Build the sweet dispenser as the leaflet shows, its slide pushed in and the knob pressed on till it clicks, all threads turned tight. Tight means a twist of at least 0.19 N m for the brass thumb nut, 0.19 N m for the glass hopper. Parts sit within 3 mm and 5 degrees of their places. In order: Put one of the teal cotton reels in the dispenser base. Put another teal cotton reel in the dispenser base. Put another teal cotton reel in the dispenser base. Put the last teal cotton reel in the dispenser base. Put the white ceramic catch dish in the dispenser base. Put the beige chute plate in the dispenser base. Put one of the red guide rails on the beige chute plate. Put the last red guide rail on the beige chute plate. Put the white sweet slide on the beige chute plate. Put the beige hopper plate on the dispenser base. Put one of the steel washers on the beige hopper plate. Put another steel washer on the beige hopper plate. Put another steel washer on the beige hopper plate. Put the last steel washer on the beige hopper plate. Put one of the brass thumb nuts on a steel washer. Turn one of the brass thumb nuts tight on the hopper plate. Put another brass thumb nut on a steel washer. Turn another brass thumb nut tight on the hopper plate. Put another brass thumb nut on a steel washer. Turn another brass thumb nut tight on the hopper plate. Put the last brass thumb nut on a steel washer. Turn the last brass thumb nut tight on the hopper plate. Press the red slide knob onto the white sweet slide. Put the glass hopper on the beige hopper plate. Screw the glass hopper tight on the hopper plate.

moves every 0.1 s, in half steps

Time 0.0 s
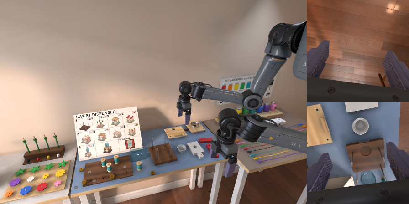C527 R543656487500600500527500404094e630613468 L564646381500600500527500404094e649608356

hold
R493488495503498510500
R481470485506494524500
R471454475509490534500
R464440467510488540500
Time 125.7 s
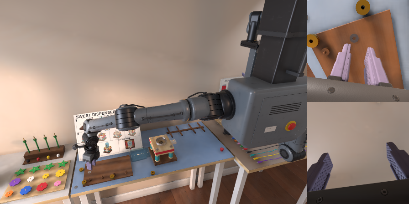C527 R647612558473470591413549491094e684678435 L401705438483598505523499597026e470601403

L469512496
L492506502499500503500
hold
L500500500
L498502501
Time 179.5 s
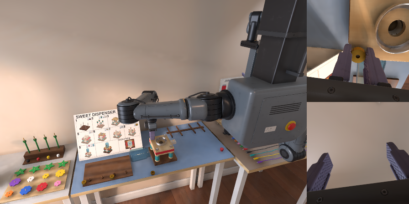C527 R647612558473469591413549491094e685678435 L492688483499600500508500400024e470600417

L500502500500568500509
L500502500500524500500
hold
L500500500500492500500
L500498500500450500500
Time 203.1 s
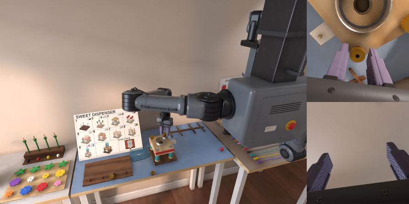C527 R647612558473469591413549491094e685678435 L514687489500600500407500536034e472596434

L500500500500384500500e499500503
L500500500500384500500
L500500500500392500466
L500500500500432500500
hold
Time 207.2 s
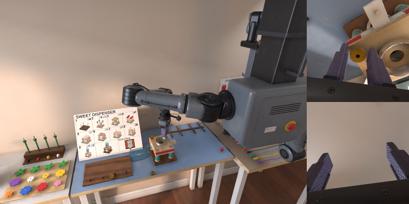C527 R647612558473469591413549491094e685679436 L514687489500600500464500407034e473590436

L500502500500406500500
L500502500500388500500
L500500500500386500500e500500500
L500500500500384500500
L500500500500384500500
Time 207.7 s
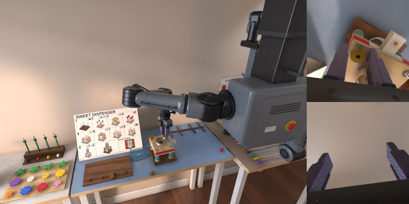C527 R647612558473469591413549491094e685678435 L514688489500600499564500423034e473591436

L499502498500384500500
L500500500500384500500e498502496
L501500502500384500500
L501500502501384502500
L500500500501384502500
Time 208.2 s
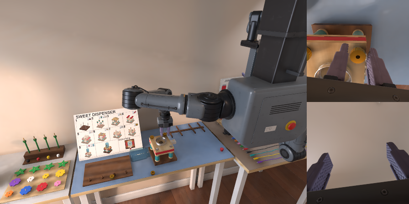C527 R647612558473469591413549491094e685678435 L514688490500600500597500523034e472593436

L500500500500384500500e498502496
L500500500500384500500
L500500500500384500500
L502500499500384500500e498502496
L499500498500384500500
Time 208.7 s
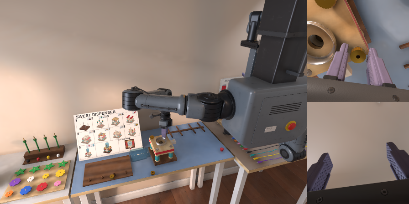C527 R647612558473470591413549491094e685678435 L514688489500600500523500597034e472594435

L500498500500384500500
L500500500500384500500e499502498
L500500500500384500500
L500500500500384500500
L500502500500384500500
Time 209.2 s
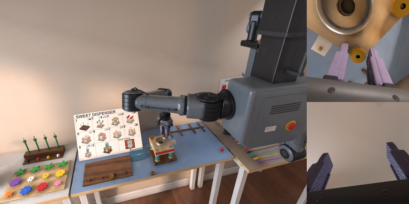C527 R647612558473469591413549491094e685678435 L514687489500600500424500565034e472595435

L500500500500384500500e499498503
L500500500500384500500
L500498500500384500500
L500500500500384500500
L500502500500392500466
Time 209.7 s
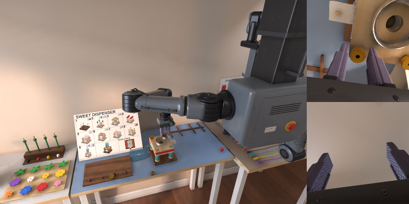C527 R647612558473469591413549491094e685679436 L514688489500600500408500461034e472597435

L500500500500432500500
hold
hold
hold
hold
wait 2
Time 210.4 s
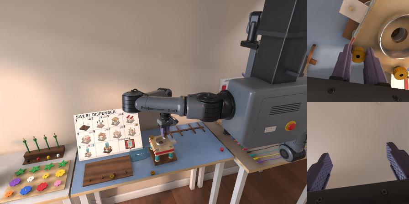C527 R647612558473469591413549491094e685679435 L514687489500600500417500444024e472597435

L500500500500548500500e499492498
L500500500500598500500
L500500500500614500500
L500500500500614500500e500494500
L500500500500616500500
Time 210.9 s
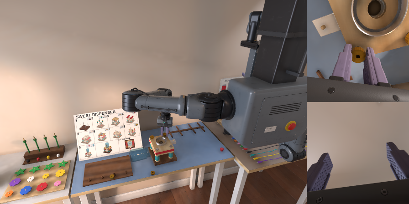C527 R647612558473469591413549491094e685678435 L514688489500600500405500531024e472596435

L500500500500616500500
L500500500500616500500e499494503
L500500500500616500500
L500500500500616500500
L500500500500616500500
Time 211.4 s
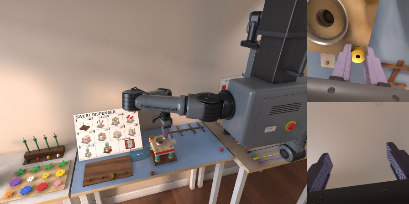C527 R647612558473470591413549491094e685678435 L514688489500600500485500599024e472595435

L500500500500616500500e499494503
L500502500500616500500
L500502500500616500500
L500502500500616500500e502490504
L500502500500616500500
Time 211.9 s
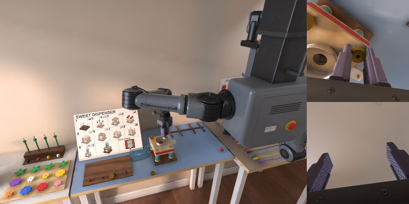C527 R647612558473469591413549491094e685678435 L514688489500600500581500558024e472593435

L500502500500618500500
L500502500500616500500
L500502500500616500500
L500502500500616500500e498492501
L500502500500616500500
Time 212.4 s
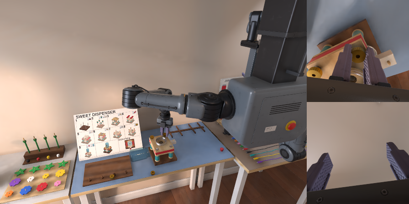C527 R647612558473469591413549491094e685678435 L514688489500600500589500454024e472592436

L500502500500616500500
L500502500500616500500
L500502500500616500500e501494502
L500502500500616500500
L500502500500616500500
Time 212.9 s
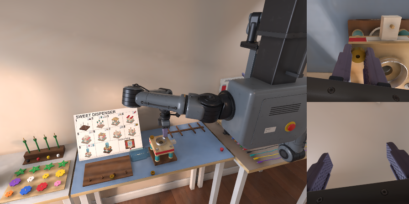C527 R647612558473469591413549491094e685679436 L514688489500600500498500400024e473591436

L500502500500608500510e501494502
L500502500500568500509
L500502500500524500500
hold
L500500500
hold
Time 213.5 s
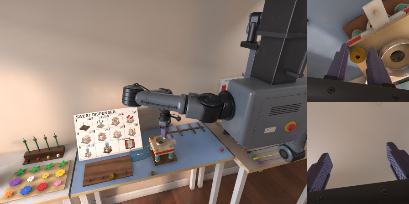C527 R647612558473469591413549491094e685679436 L514688489500600500458500409033e473590437

L500500500502492499500
L500500500502450499500
L500500500500406500500
L500500500500388500500e502500504
L500500500500386500500
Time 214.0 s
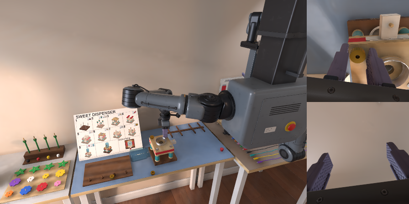C527 R647612558473469591413549491094e685679436 L514688489500600500515500401033e472591436

L500500500500384500500
L500500500500382500500
L500500500500384500500e499502498
L500500500500384500500
L500500500500384500500
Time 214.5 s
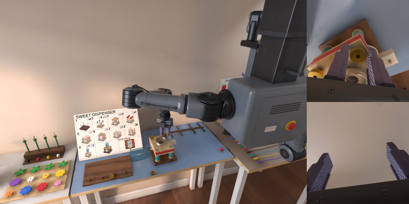C527 R647612558473469591413549491094e685678435 L514688489500600500595500470033e472592436

L500500500500384500500
Re500502500 L500500500500384500500e500500500
L500500500500384500500
L500500500500384500500
L500500500500384500500
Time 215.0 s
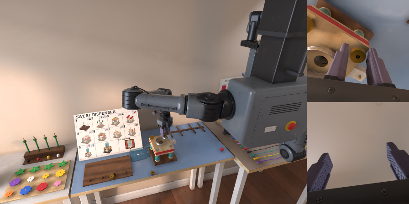C527 R647612558473469591413549491094e685678435 L514688489500600500570500571033e472594435

Re500502500 L500500500500384500500e500502500
L500500500500384500500
L500500500500384500500
L499500498500384500500
L500500500500384500500e499500503
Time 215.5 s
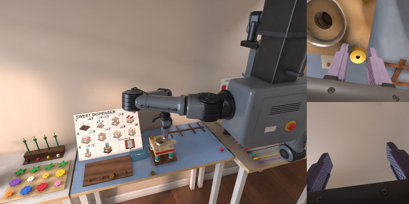C527 R647612558473469591413549491094e685678435 L514688489500600500468500595033e472595434

L500500500500384500500
L501500502500384500500
L500502500500384500500
L500500500500384500500e499502498
L500500500500384500500
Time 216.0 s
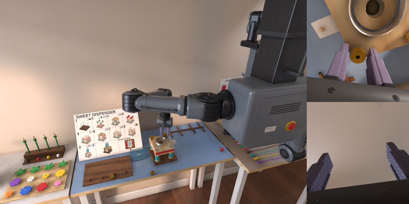C527 R647612558473469591413549491094e685678435 L514688489500600500401500514033e472596435

L500498500500384500500
L500500500500392500467e498502496
L500500500500434500500
L500500500500478500500
hold
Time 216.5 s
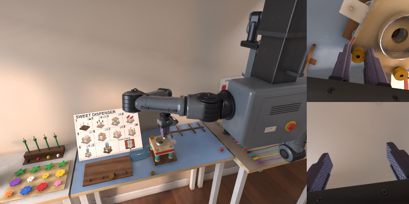C527 R647612558473469591413549491094e685679435 L514688489500600500418500443024e472597435

hold
hold
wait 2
L500500500500548500500
L500500500500598500500
L500500500500614500500e500494500
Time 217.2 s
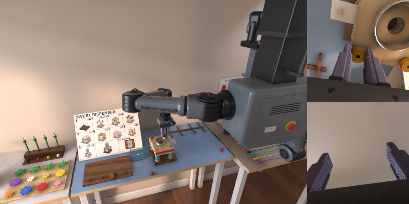C527 R647612558473469591413549491094e685679435 L514688489500600500403500477024e472597435

L500500500499616498500
L500500500499616498500
L500500500500616500500e500496500
L500500500500616500500
L500500500500616500500e500492504
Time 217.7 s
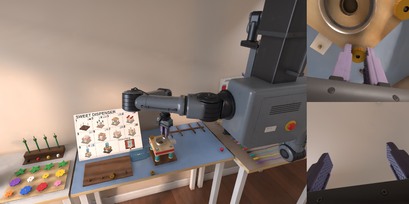C527 R647612558473469591413549491094e685678435 L514688489500600500435500576024e472596435

L500502500500616500500
L500502500500616500500
L500502500500616500500
L500502500500616500500e501492502
L500502500500618500500
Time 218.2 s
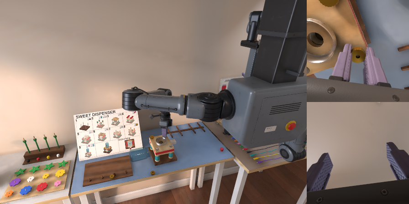C527 R647612558473470591413549491094e685678435 L514688489500600500539500592024e472594435

L500502500500616500500
L500502500500616500500
L500502500500616500500e502492504
L500502500500616500500
L500502500500616500500
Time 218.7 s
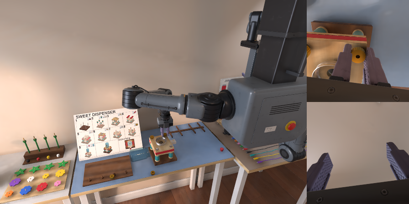C527 R647612558473469591413549491094e685678435 L514688489500600500600500507024e472593436

L500502500500616500500
L500502500500616500500e502494504
L500502500500618500500
L500502500500616500500
L500502500500616500500e501494502
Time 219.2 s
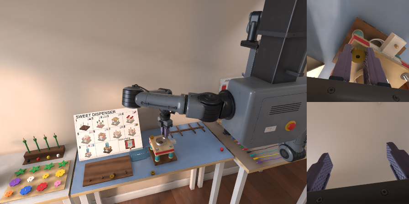C527 R647612558473469591413549491094e685678435 L514688489500600500551500414024e472592436

L500502500500616500500
L500502500500616500500
L500502500500608500510
L500502500500568500509e502492504
L500502500500524500500
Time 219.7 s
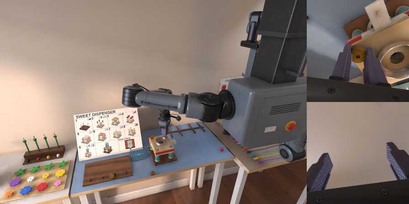C527 R647612558473469591413549491094e685678435 L514688489500600500460500409024e473590436

hold
hold
hold
L500498500500492500500
L500500500500450500500
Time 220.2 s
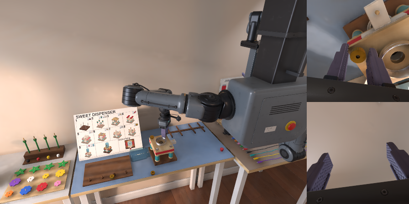C527 R647612558473469591413549491094e685678435 L514688489500600500465500406033e473590437

L500500500500406500500
L500500500500388500500
L500500500500384500500e499502498
L499500498500382500500
L500500500500384500500
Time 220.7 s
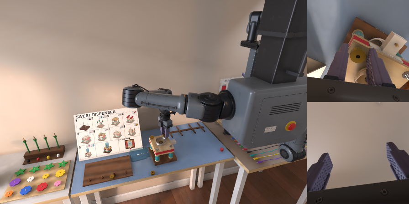C527 R647612558473469591413549491094e685679435 L514688489500600500565500424033e472591436

L500500500500384500500
L500500500500382500500e502502499
L500500500500384500500
L501500502500384500500
L500500500500382500500
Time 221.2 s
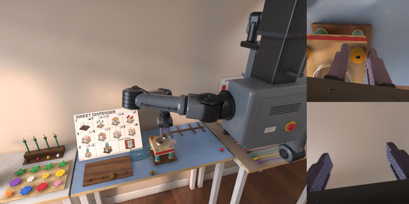C527 R647612558473469591413549491094e685679436 L514688489500600500597500525033e472593436

L500500500500384500500e501500497
L500500500500384500500
L500500500500384500500
L500500500500382500500
L500500500500390500467e498500501
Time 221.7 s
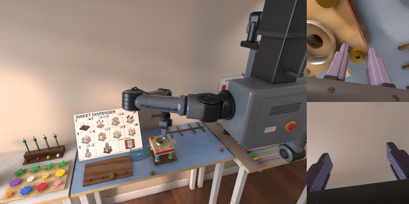C527 R647612558473469591413549491094e685679436 L514688489500600500521500598033e472595435

L500500500498432501500
L500500500
L500502500500498500500
L500500500
hold
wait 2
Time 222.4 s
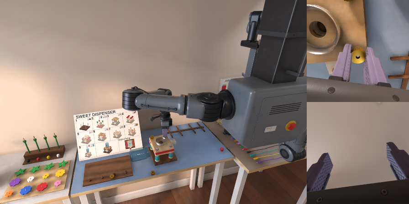C527 R647612558473469591413549491094e685678435 L514688489500600500502500600024e472594435

L500500500500546500500
L500500500500590500500
L500500500500606500500
L500500500500608500500e501490502
L500500500500608500500
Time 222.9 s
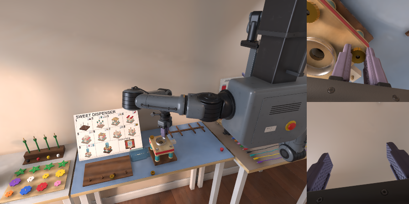C527 R647612558473469591413549491094e685678435 L514688489500600500569500572024e472594436

L500500500500608500500
L500500500500608500500
L500500500500608500500
L500500500500608500500e501492502
L499500498500610500500
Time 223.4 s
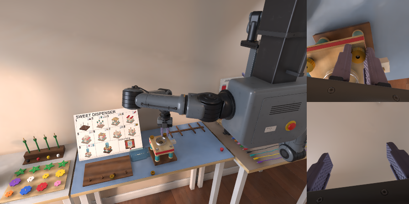C527 R647612558473469591413549491094e685678435 L514688490500600500598500478024e472592436

L499500498500608500500
L499500498500608500500
L500500500500608500500e502492504
L500500500500610500500
L500500500500610500500
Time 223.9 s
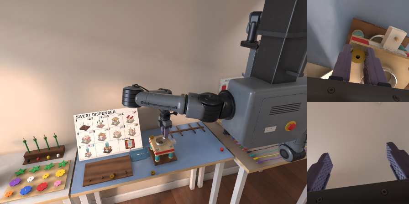C527 R647612558473469591413549491094e685679435 L514688489500600500532500405025e473591436

L500500500500602500500
L500500500500564500500
hold
hold
hold
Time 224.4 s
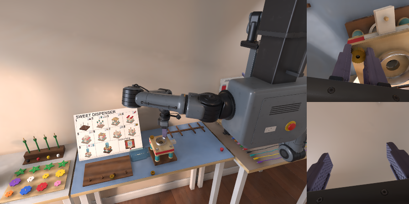C527 R647612558473469591413549491094e685679435 L514688489500600500484500401024e472591436

L500500500500522500500
L500500500500538500513e502492504
L500500500500528500500
hold
hold
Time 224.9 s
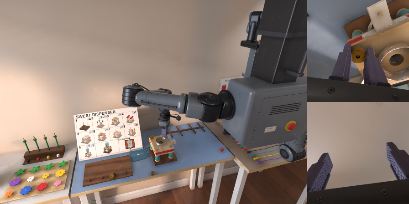C527 R647612558473469591413549491094e685678435 L514688489500600500467500406024e473590436

hold
hold
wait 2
R500496500 L500496500
R500482500e500482500 L500484500e501482502
R500466500e499464498 L500466500e501464502
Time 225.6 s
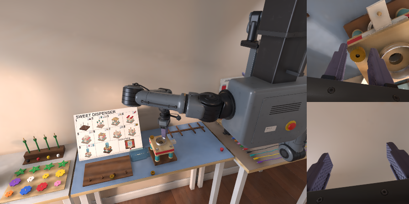C527 R647610558473470591413549491094e685677436 L514687489500600500467500406037e473589436

R500454500e498456501 L500454500e500456500
R500452500e498458505 L500450500e499458498
R500452500e500460504 L500452500e500458500
R500462500e502460499 L500464500e501460502
R500478500e502464490 L500480500e500470504
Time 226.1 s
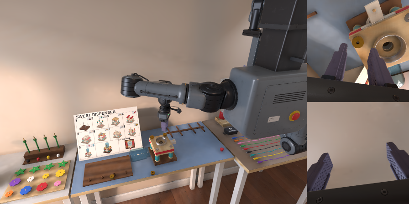C527 R647598558473469591413549491094e685666436 L514674489500600500467500406037e473577436

hold
hold
hold
hold
hold
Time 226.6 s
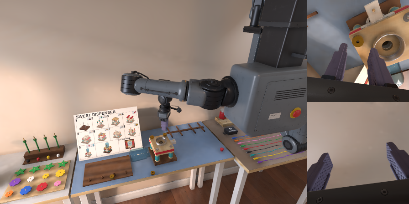C527 R647597558473470591413549491094e685663435 L514674489500600500467500406037e473575436

L477508483500488500500
L453518462500474500500
L424528438500458500500
L406534425500446500500
L399540420500442500500
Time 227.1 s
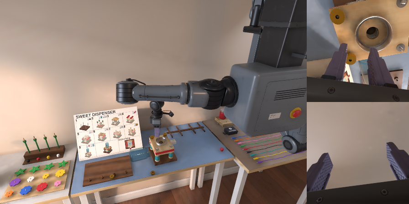C527 R647597558473470591413549490094e685663435 L498679477500600500496500400037e469580418

L398540418500442500500
L397540417500442500500
L398540418501442502500
L398538418499442503500
L398538418498442501500
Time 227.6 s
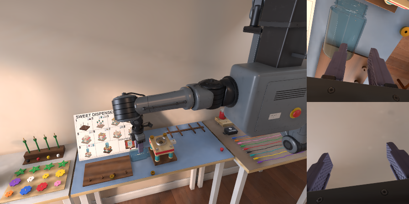C527 R647597558473470591413549490094e685663435 L470690455500600500550500413037e472583392

L396538419500442500500
L396538419501440502500
L399538420501442502500
L402538423500444500500
L421530438500456500500
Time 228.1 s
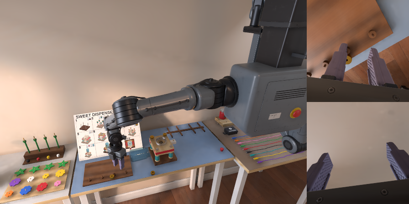C527 R647597558473470591413549490094e685663435 L442701432501600500588499453037e474583386

L444520459501470502500
L472510481501484502500
hold
hold
hold
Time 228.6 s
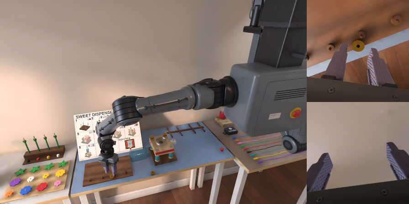C527 R647597558473469591413549491094e685663435 L435704427500600500594500466037e473583388

L502520499e492496520
L502538499
L502534499
L501520502
L499514498
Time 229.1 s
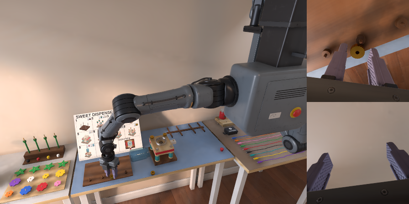C527 R647597558473469591413549491094e685663435 L435710427500600500594500466037e472583394

L500514500
L500512500
L500508500
L500504500
hold
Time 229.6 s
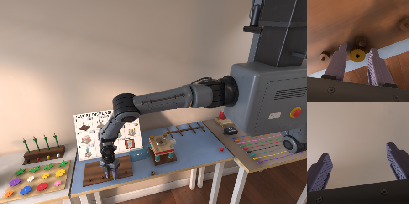C527 R647597558473469591413549491094e685663435 L435713427500600500594500466037e471584396

hold
L500500500500498500477
hold
hold
hold
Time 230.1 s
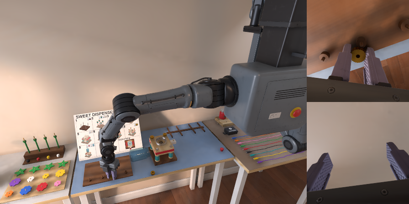C527 R647597558473469591413549491094e685663435 L435713427500600500594500467025e471584396

hold
hold
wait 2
L500474500
L503444501
L512432505500492500500
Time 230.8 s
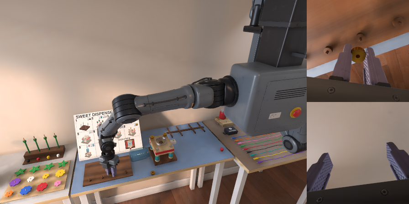C527 R647597558473469591413549491094e685663435 L435705427500600500595501468024e472583391

L529434512499482498500
L560448527499466498500
L586460538500448500500
L604464547500436500500
L613464551499432498500
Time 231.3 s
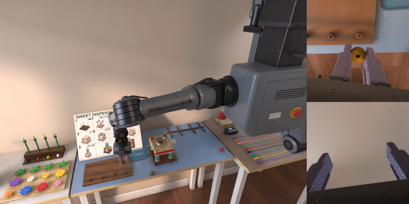C527 R647597558473469591413549491094e685663435 L456692436499600500599501511024e476580379

L617462553499430498500
L617462553500428500500
L617462553500426500500
L617462553499428498500
L608464549499434498500
